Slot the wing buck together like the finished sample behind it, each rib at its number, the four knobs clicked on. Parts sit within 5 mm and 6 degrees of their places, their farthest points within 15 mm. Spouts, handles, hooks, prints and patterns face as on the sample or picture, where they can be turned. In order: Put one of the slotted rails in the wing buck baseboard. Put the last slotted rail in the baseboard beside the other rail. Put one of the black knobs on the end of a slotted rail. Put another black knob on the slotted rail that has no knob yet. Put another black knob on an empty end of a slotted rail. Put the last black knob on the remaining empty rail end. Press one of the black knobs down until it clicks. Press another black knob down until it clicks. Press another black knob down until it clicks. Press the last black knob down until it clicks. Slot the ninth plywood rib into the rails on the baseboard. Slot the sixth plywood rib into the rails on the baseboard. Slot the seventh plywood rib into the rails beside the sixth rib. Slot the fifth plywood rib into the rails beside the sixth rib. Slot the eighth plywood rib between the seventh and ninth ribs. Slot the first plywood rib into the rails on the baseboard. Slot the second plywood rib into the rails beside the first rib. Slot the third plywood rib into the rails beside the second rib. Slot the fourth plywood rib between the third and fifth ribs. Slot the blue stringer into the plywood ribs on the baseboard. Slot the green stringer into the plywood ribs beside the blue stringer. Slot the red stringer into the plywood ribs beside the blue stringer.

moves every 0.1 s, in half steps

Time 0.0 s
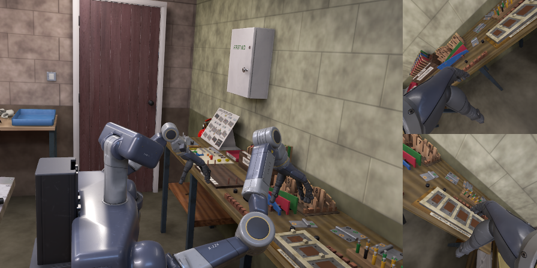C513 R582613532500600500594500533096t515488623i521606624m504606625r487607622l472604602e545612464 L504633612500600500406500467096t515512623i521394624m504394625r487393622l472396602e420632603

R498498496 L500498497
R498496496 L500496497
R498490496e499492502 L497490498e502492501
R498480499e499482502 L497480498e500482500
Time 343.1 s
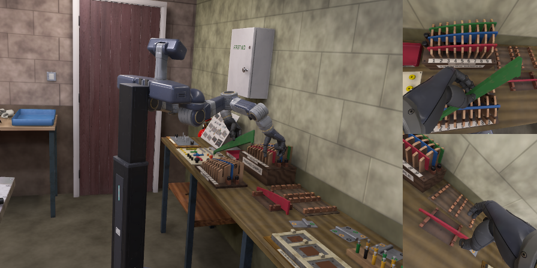C513 R595615674500600499592501540063t515508624i524586625m506586625r490541566l479539559e540560729 L558623773499573432423456453004t515463624i524445626m506445625r490457556l478458551e463588818

L491514498522512491500e498490503
L491514498520512493500e498490503
L491514498522512491500e498492503
L491514498520514490500
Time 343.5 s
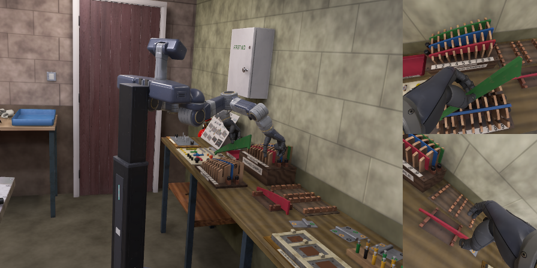C513 R595615674500600499592501540063t515508624i524586625m506586625r490541566l479539559e540560729 L557627773498584445416469455004t515463624i524445626m506445625r490457556l478458551e462587819

L490514500518514489500
L490516500521512488500
L491514498520512487500
L491514498518512489500
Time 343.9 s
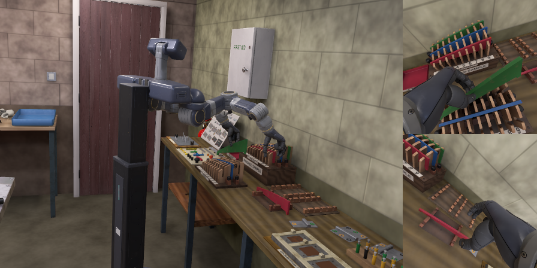C513 R595615674500600499592501540063t515508624i524586625m506586625r490541566l479539559e540560729 L555631774501591458410483460004t514463624i524445625m506445626r490457556l478458551e460587820

L490516500520512487500
L490516500518512486500
L490514500516512485500e486502505
L491516498515512486500e486504505
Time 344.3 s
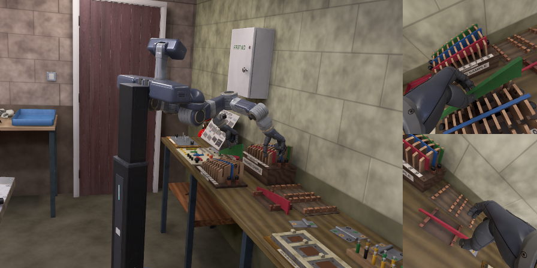C513 R595615674500600499592501540063t515508624i524586625m506586625r490541566l479539559e540560729 L554635775508595471406498467004t514463624i524445625m506445626r490457556l478458551e457588821

L493520500512508491500
L494524498505504496500
L497516498501502498500
hold
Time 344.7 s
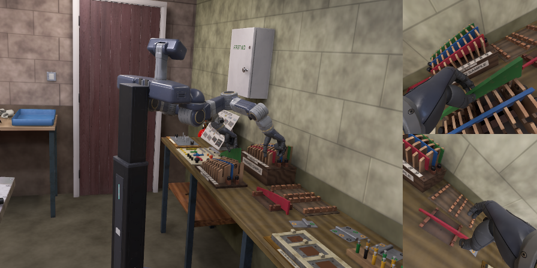C513 R595615675500600499592501540063t515508624i524586625m506586625r490541566l479539559e540560729 L553639775510596474405502470004t514463624i524445625m506445626r490457556l478458551e455591821

L497498500
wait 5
L497498500
hold
hold
hold
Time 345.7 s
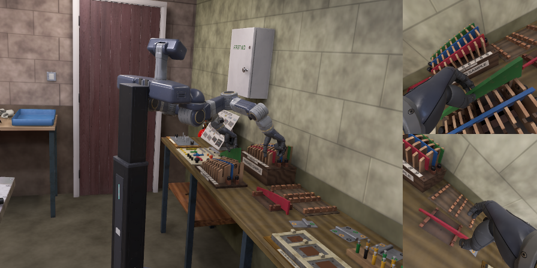C513 R595615674500600499592501540063t515508624i524586625m506586625r490541566l479539559e540560729 L553639775509596474405501470004t514463624i524445625m506445626r490457556l478458551e455591821

L498500499501498498500
L497504498501494498500
L497506498501494498500
L497508498501496498500
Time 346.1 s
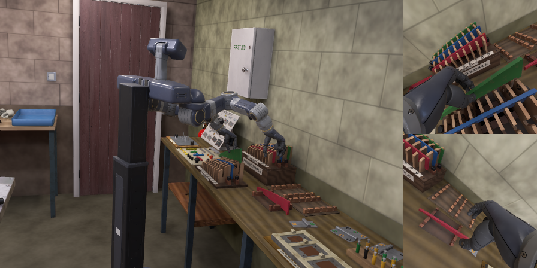C513 R595615674500600499592501540063t515508624i524586625m506586625r490541566l479539559e540560729 L553640775511596476406503467004t514463624i524445625m506445626r490457556l478458551e455592821

L497510498
L498512499500498500500
L498514499
L498516496504500501500
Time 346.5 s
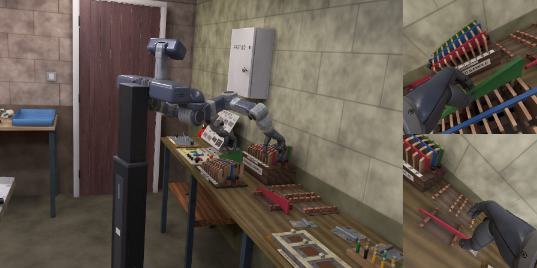C513 R595615674500600499592501540063t515508624i524586625m506586625r490541566l479539559e540560729 L553643775512596476406503466004t514463624i524445625m506445626r490457556l478458551e455594820

L499514494507500500500
R498500499 L500512493508500503500
L500510493508500503500
L499510494509500502500
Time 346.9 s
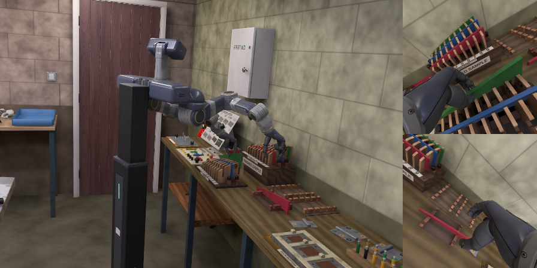C513 R595615674500600499592501540063t515508624i524586625m506586625r490541566l479539559e540560729 L554646774510598482406503466004t514463624i524445625m506445626r490457556l478458551e458594819

L499512494510500503500e520492493
L500512493509500504500
L500510493508500503500
L500510493509500502500
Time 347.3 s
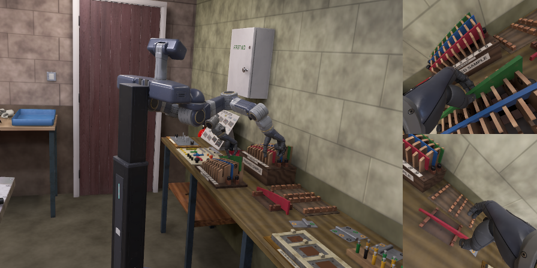C513 R595615674500600499592501540063t515508624i524586625m506586625r490541566l479539559e540560729 L554648773508599489406503466004t514463624i524445625m506445626r490457556l478458551e461593818

L499510494509500502500
L499508494508500503500
hold
hold
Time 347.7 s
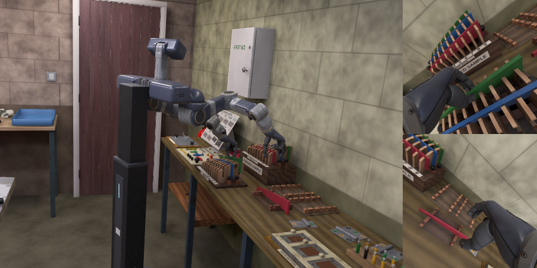C513 R595615674500600499592501540063t515508624i524586625m506586625r490541566l479539559e540560729 L554650772506600493406503466004t514464624i524445625m506445625r490457556l478458551e464592816

L498502499
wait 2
Lt502489497i499506498m500505498
Lt501500500i500501500m500501500
Lt500501500i500498500m500498500
Lt500502500i500497500m500497500
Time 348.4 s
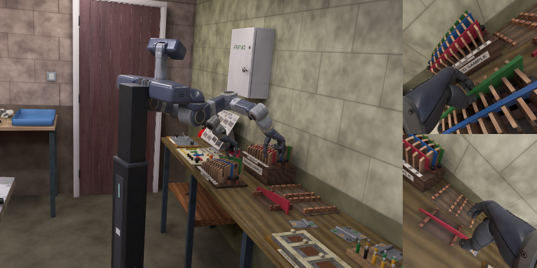C513 R595615674500600499592501540063t515508624i524586625m506586625r490541566l479539559e540560729 L554650772506600493406503466007t514466625i524444626m506444625r490457556l478458551e464593816

Lt500503499i500496500m500495500
Lt500505500i500494500m500492501r500501502l500501501
Lt500503500m500492501r500504503l501503503
Lm500492501r500501505l500501504
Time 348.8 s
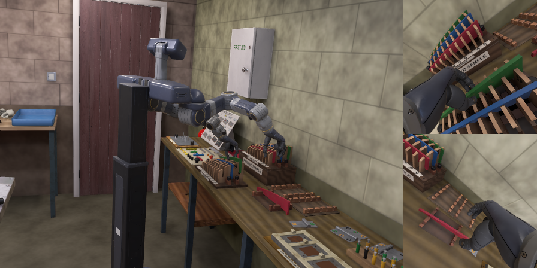C513 R595615674500600499592501540063t515508624i524586625m506586625r490541566l479539559e540560729 L554650772506600493406503466017t514470625i524438625m506438625r490460558l478460553e464593816

Lt501499500r500501504l500501503
Lr500499505l500501506
L498492499m501498501r500501505
L497476498l501500504
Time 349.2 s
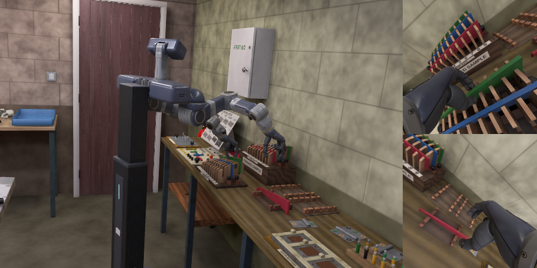C513 R595615674500600499592501540063t515508624i524586625m506586625r490541566l479539559e540560729 L554649772506600493406503466019t515469624i524437626m506434626r490460564l478461559e464592816

L492470497496500499500m500502500r500500502
L485478494490500500500r500500501
L480488493488500499500m500503500e480500510
L482496494488500499500m500502500e481502508
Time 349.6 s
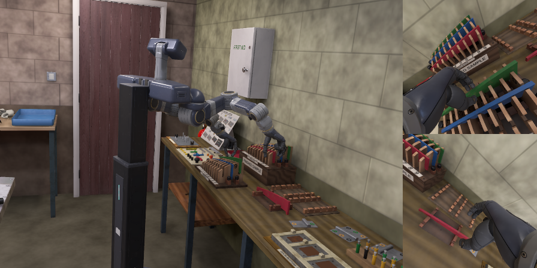C513 R595615674500600499592501540063t515508624i524586625m506586625r490541566l479539559e540560729 L551645771507599486406501466017t515469624i524437626m506437626r490460566l479461560e461591818

L488504496491500498500
L494512495
L497518498
L498522499499500502500
